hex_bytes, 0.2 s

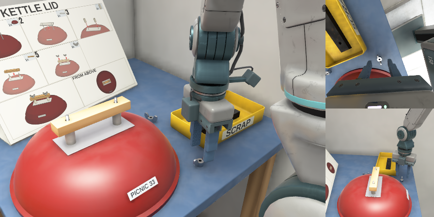R 88 363 483, 0 100 -1, 37 -1 -93, 46. Base. Camera 408, 1 49 87, 100 -2 0

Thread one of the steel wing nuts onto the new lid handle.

7FB7F389A80080080E953800800800
